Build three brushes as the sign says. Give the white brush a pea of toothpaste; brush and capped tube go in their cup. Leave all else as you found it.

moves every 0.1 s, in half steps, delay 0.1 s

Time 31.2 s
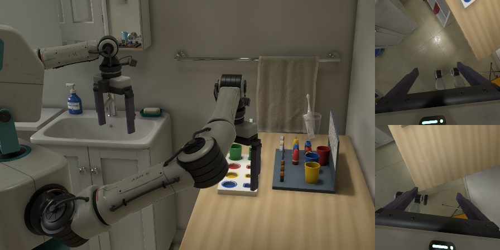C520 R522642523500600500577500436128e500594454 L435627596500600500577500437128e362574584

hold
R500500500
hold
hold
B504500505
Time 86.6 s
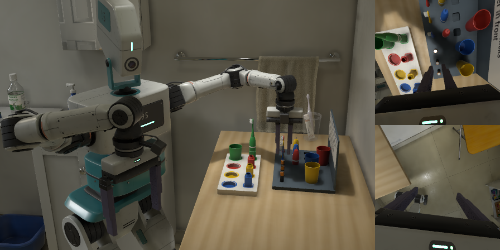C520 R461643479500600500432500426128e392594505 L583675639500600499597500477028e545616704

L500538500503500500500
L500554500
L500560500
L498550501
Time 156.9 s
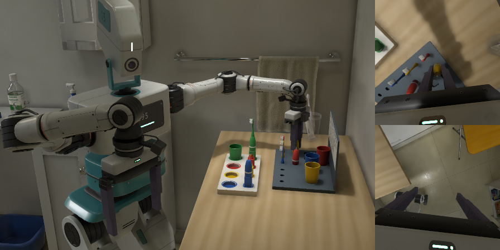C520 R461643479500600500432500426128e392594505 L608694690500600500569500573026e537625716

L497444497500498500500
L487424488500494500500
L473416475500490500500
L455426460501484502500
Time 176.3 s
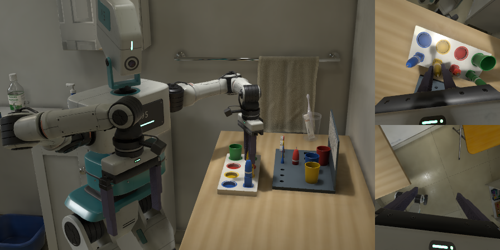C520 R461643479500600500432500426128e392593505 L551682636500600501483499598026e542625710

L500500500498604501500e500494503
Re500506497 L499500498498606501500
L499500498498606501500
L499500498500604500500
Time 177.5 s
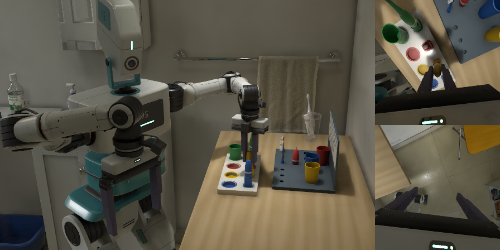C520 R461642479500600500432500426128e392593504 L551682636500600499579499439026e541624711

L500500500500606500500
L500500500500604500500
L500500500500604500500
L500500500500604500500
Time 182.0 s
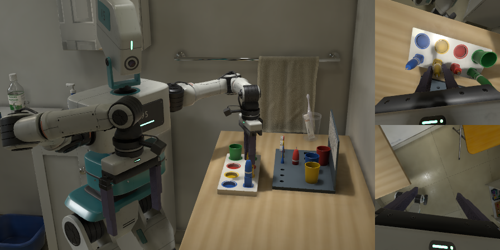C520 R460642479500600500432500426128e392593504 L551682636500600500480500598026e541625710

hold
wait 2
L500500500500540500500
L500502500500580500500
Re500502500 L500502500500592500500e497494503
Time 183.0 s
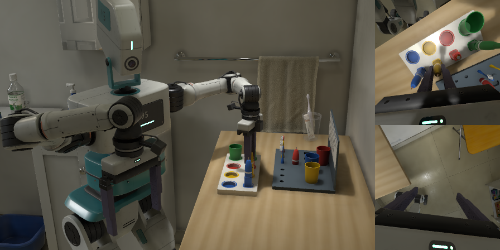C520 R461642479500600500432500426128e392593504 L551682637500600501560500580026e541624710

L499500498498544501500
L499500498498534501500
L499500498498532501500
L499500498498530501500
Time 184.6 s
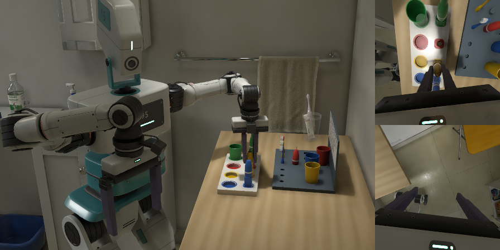C520 R460643479500600500432500426128e392593504 L551682636501600500600499502026e541625710

hold
L500500500500516500500
L500500500500530500500
L500500500500536500500
L500500500500536500500
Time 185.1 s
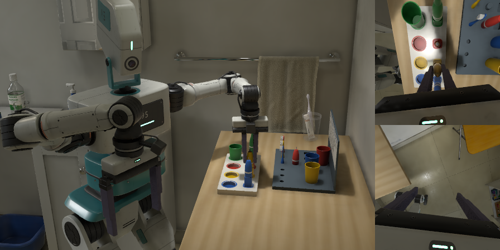C520 R461643479500600500432500426128e392593504 L551682636501600500600499491026e541625710

L500500500500532500500
L500500500500526500500
L500500500501516502500
hold
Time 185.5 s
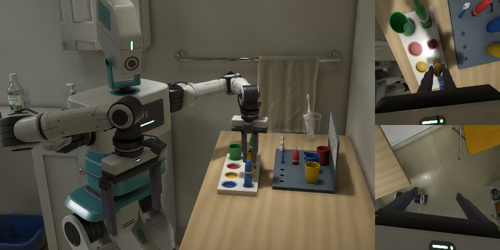C520 R461643479500600500432500426128e392593504 L551682636501600500594499467026e541625710

hold
hold
L500500500500484500500
L500500500500472500514
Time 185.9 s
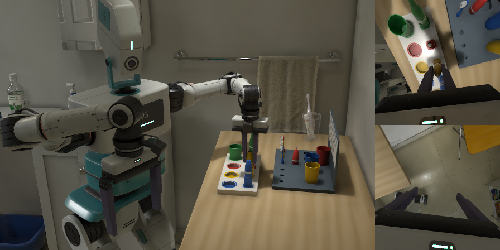C520 R461643479500600500432500426128e392593504 L551682636501600500593500464026e541625710

L500500500500478500500
L500500500500488500500
hold
hold
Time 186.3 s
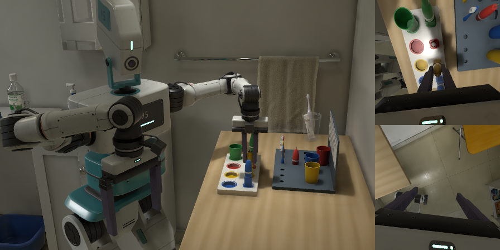C520 R461643479500600500432500426128e392593504 L551682636500600500598500479034e542625710

hold
hold
hold
L500472500
L500442500
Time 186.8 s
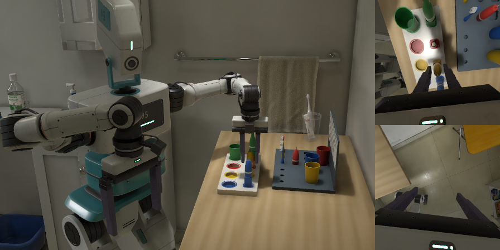C520 R461643479500600500432500426128e392593504 L551682637500600501598500480040e542625710

L505416503500496500500
L514406507500486500500
L534434518500462500500
L556472531500438500500
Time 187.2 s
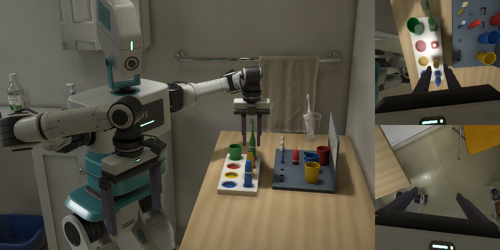C520 R460643479500600500432500426128e392593504 L553663637501600500599499488040e543623707

L568498536500428500500
L570510538500426500500
L568514536502426499500
L568514536502428499500
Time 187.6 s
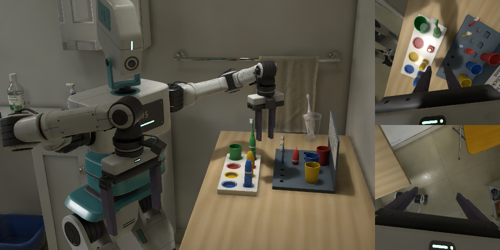C520 R461643479500600500432500426128e392593504 L568663645500600500591500542040e542623710

L567512535499428498500
L567512535499428498500
L568512536502428499500
L568512536502428499500e503498492
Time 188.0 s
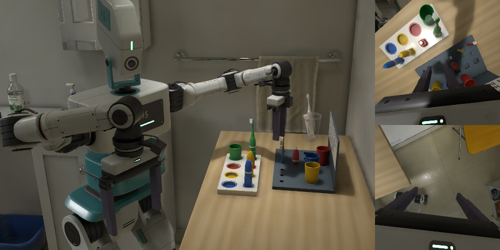C520 R460642479500600500432500426128e392593504 L583666653500600500554500584040e541623711

L567514535499426498500e505496490
L566516533499430498500e508498488
L553526528502444499500
L537534518502460499500
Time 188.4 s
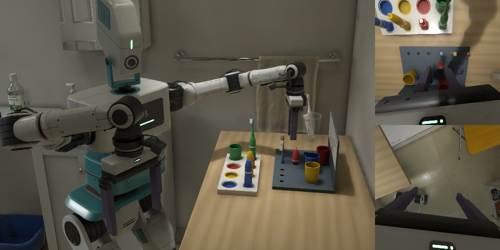C520 R461642479500600500432500426128e392593504 L597669661499600499503501600040e543623709

L519530510502478499500
L508520503500492497500
L503512500
hold
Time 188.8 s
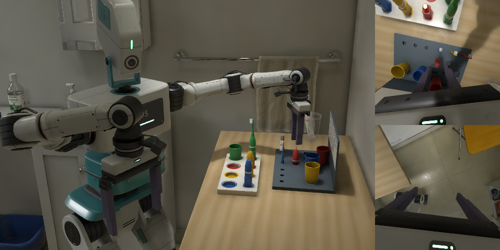C520 R461643479500600500432500426128e392593504 L601675663500600500488500599040e543624708

hold
hold
L500500500
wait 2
L500522500
L499544498
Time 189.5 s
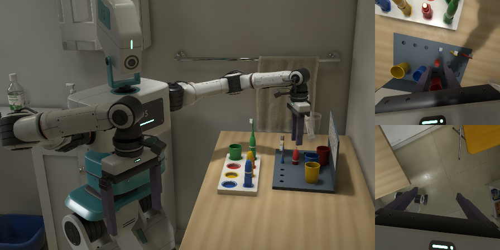C520 R460643479500600500432500426128e392593504 L601676663501600500488500599040e543624708

L499562498
L500568500
L500558500
L500542497498500501500
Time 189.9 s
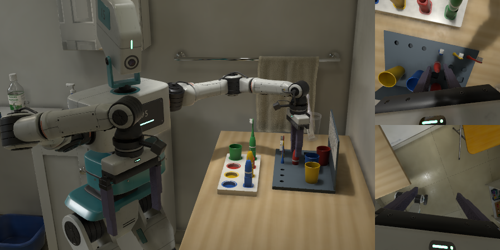C520 R461643479500600500432500426128e392593504 L601690663500600500488500599040e542626709

L499522498
hold
L501500502
L503500500502500499481
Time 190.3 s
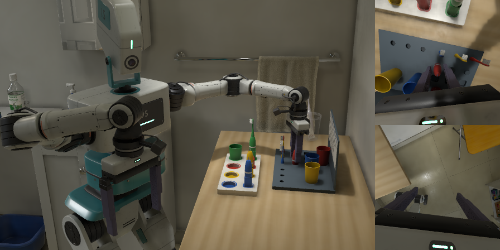C520 R461642479500600500432500426128e392593504 L601694663499600500488500599040e542627709

hold
L499500498500500500500
hold
hold
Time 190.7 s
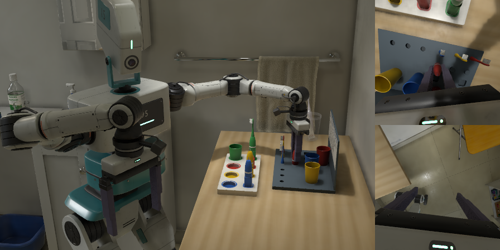C520 R461643479500600500432500426128e392593504 L601694663500600500488500599026e542627709

hold
L500470500500500500493
L497438500500498500504
L483414499500494500500
L468406496500490500500
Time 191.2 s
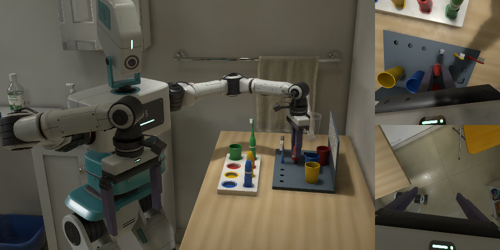C520 R461643479500600500432500426128e392593504 L601687663500600500488500599026e542626709

L441426490501480502500
L416454485501472502500
L400480486500468503500
L393496484500464503500e465498539
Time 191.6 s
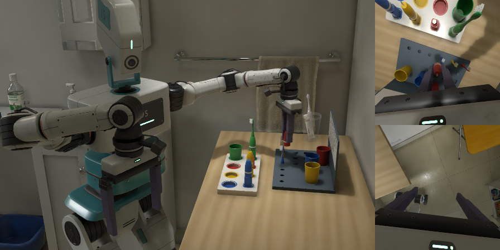C520 R461643479500600500432500426128e392593504 L589671661501600501474500596026e539623714

L391506481500462503500e468500533
L394508481500464503500e471498531
L409516486498470504500e477498525
L430526489498476504500e482500519
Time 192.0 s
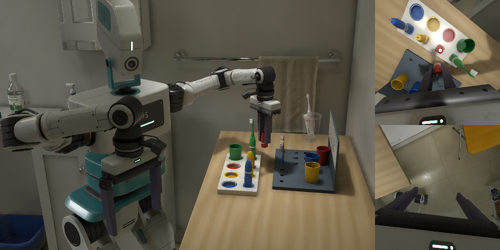C520 R460643479500600500432500426128e392593504 L565671657501600501448500586026e531622721

L458524491500486503500e489500512
L480518496498494501500e494500505
L493512498
L497506500
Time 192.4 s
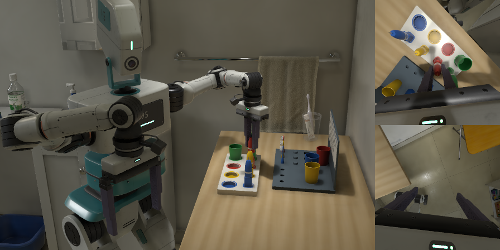C520 R461642479500600500432500426128e392593504 L555676655500600500439500579026e528622724

hold
hold
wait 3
L502502499
L503508500
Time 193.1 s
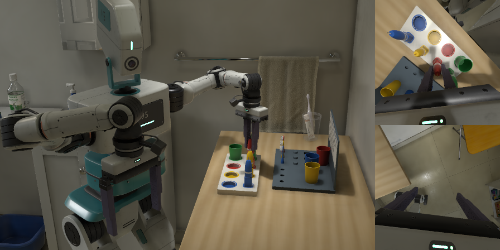C520 R461643479500600500432500426128e392593504 L555677655500600500438500579026e528622725

L503510500
L501510502
L500510500
L499510498
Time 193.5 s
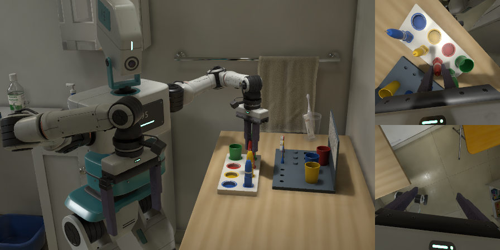C520 R461643479500600500432500426128e392593504 L555679655500600500438500579026e528622725

L500510500
L500510500
L500508500
L500500500
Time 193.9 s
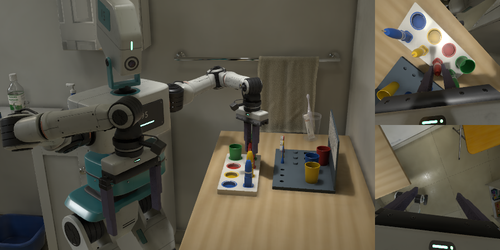C520 R460642479500600500432500426128e392593504 L555681655500600500438500579026e527622725

hold
hold
hold
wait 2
L500500500500542500500
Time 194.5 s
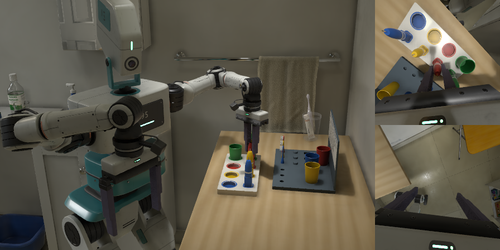C520 R460643479500600500432500426128e392593504 L555680655500600500438500579026e527622725

L500502500500586500500
L500502500500600500500
L500504500500602500500
L500504500500602500500
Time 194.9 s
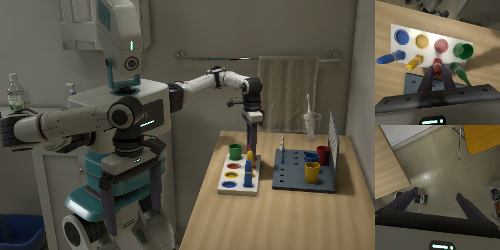C520 R460643479500600500432500426128e392593504 L555681655500600500495500600026e527622725

L500504500500602500500
L500504500500602500500
L500504500500598500500
L500504500500574500500
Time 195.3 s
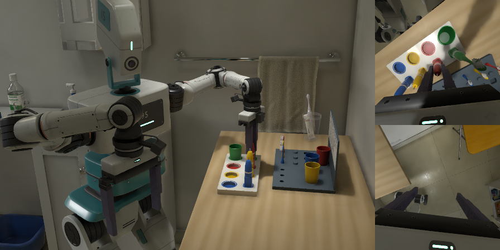C520 R460643479500600500432500426128e392593504 L555681655500600500566500575026e527621725

L500504500500548500500
L500504500500536500500
L500504500500534500500
L500504500500532500500
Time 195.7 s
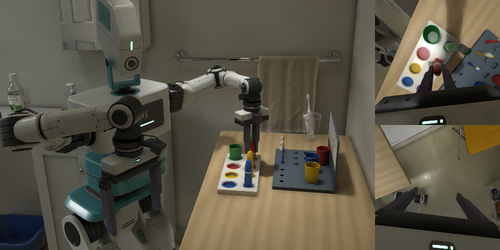C520 R460643479500600500432500426128e392593504 L555681655500600500589500545026e527621725

L500504500500538500500
L500504500500562500500e501506502
L500504500500588500500
L500504500500600500500
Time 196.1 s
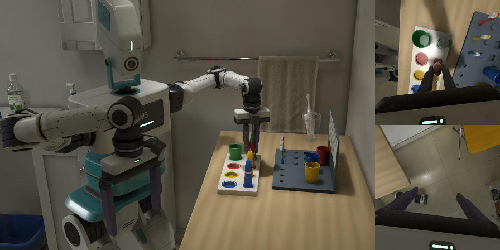C520 R460643479500600500432500426128e392593504 L555681655500600500600500505026e527622725

L500504500500602500500
L500504500500602500500
L500504500500602500500
L500504500500602500500
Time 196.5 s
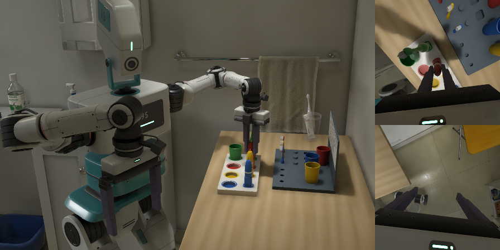C520 R460642479500600500432500426128e392593504 L555681655500600500575500434026e527622725

L500504500500602500500
L500504500500602500500
L500504500500602500500e503506500
L502504499500602500500
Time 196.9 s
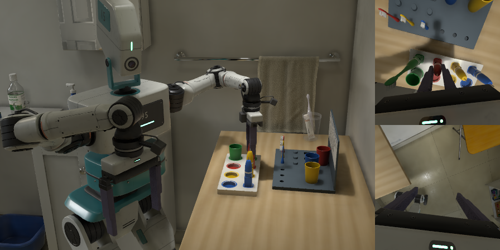C520 R460643479500600500432500426128e392593505 L555681655500600500506500400026e527621725

L502504499500602500500
L500504500500602500500
L500504500500596500510
L500504500500562500500
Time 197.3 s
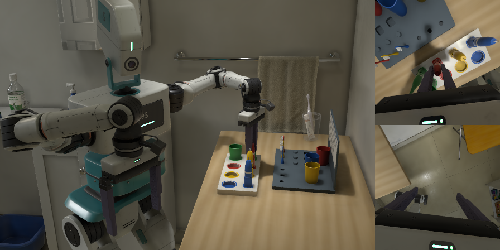C520 R460643479500600500432500426128e392594505 L555681655500600500435500424026e527622725

L500504500500526500500
L500504500500508500500
hold
hold
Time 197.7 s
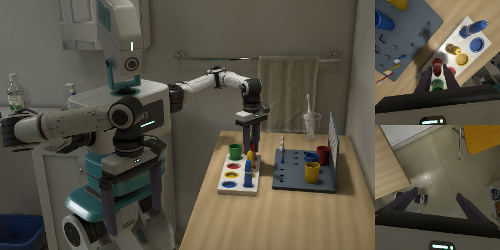C520 R460642479500600500432500426128e392594505 L555681655500600500420500440036e527622725

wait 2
L500498500500456500500
L500498500500412500500
L500500500500398500500
L502502499498396501500
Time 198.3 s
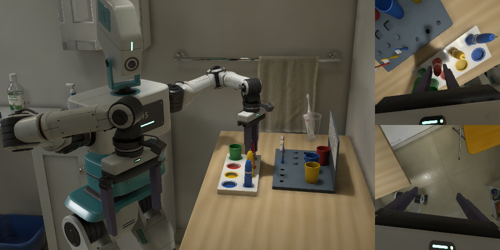C520 R461642479500600500432500426128e392594505 L555681655500600500444500417036e527622725

L502500499498396501500e503504500
L500500500500396500500
L500500500500396500500
L500500500500396500500
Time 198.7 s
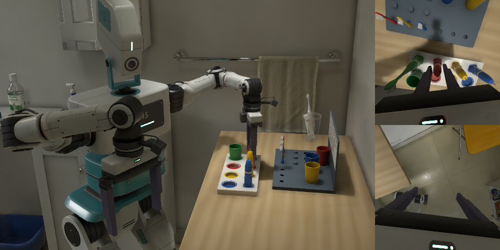C520 R461642479500600500432500426128e392594505 L555681655500600500521500402036e527622725

L500500500500396500500
L500500500500396500500
L500500500500396500500
L500500500500396500500
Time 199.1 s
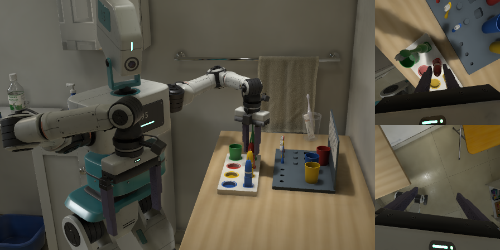C520 R461643479500600500432500426128e392594505 L555681655500600500584500446036e527622725

Re499500498 L500500500500396500500e500506500
L500500500500396500500
L499500498500396500500
L497502500500398500500
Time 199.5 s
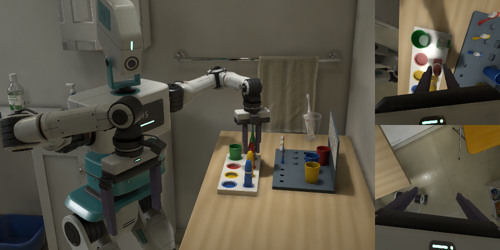C520 R461642479500600500432500426128e392593504 L555681655500600500597500523036e528622725

L500500500500398500500
L500500500500396500500
L500500500500396500500
L500500500500396500500
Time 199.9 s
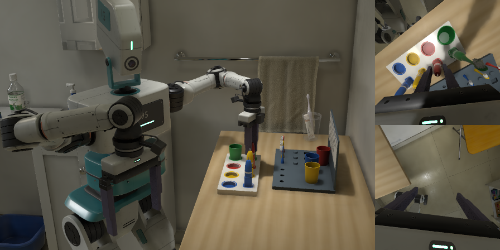C520 R461643479500600500432500426128e392594504 L555681655499600500552500585036e527622725

L500500500500396500500
L500500500500396500500
L500500500500396500500e504506499
L500500500500396500500
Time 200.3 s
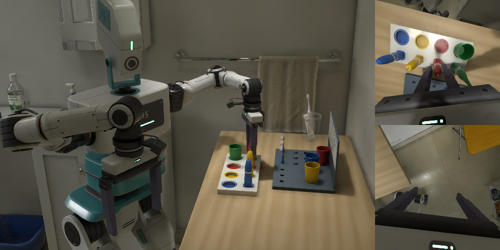C520 R461643479500600500432500426128e392594504 L555681655500600500475500597036e527621725

L501500502500396500500
L500500500501396502500
L500500500500396500500
L500500500500404500487
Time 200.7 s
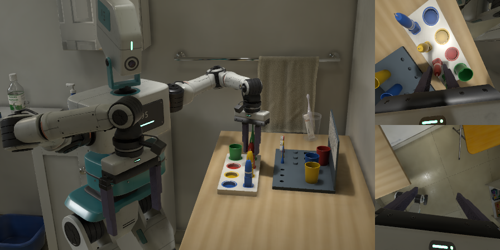C520 R460642479500600500432500426128e392594504 L555681655499600500413500550036e527622725

L500500500500436500500
L500500500500472500500
hold
hold
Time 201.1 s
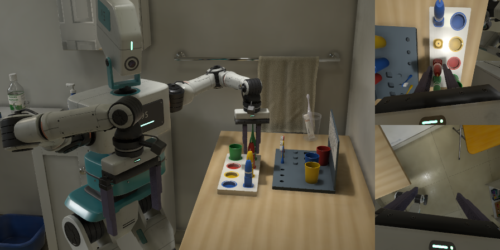C520 R461642479500600500432500426128e392594504 L555681655500600500400500503027e527621725

hold
L500500500501500502495
hold
hold
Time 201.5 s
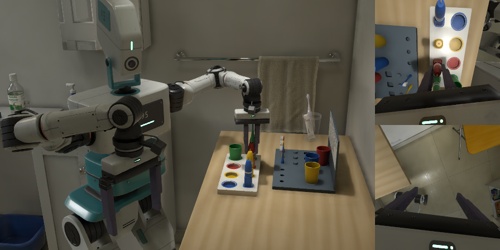C520 R461643479500600500432500426128e392594504 L555681655499600500400499502026e527621725

hold
L500500500500544500500
L500500500500588500500
L500500500500602500500
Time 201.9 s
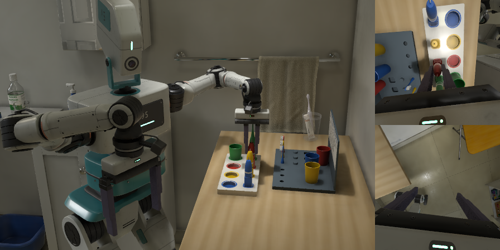C520 R461643479500600500432500426128e392594504 L555681655499600500403499525026e527621725

L500500500500604500500
L500500500500604500500e501504502
L500500500499604498500
L500500500499604498500
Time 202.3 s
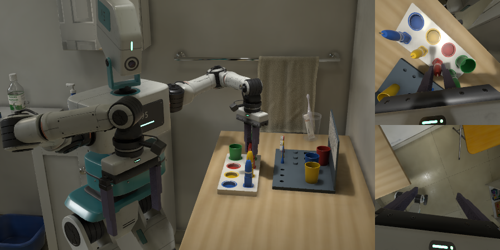C520 R460643479500600500432500426128e392594504 L555681655499600500450500587026e528622725

L500500500500604500500
L500500500500604500500
L500500500500604500500
L500500500500604500500
